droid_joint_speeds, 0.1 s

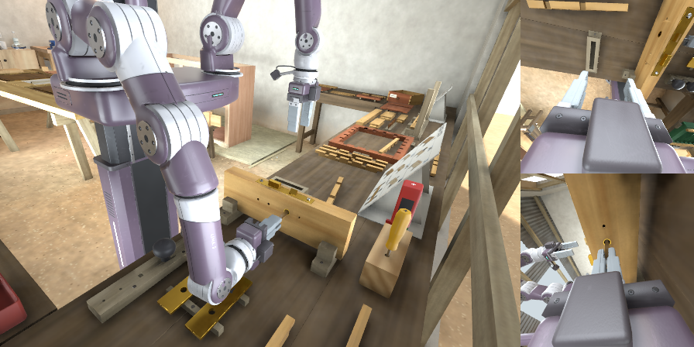R joints 7 95 32 42 -97 -91 100, 406 -6 100, -1 100 0, 1 0 -100, 7. L joints 11 16 20 130 0 12 -11, 321 240 278, 1 0 -100, -1 -100 0, 68. Torso joints 856. Base. Camera 655 -482 504, -48 75 -45, 82 56 7

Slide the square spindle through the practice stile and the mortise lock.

[-0.29, -0.01, 0.01, 0.03, 0.29, 0.05, -0.02, 1.00, 0.00, 0.00, 0.00, 0.00, 0.00, 0.00, 0.01, 0.28, 0.000, 0.000, 0.000, 0.00]
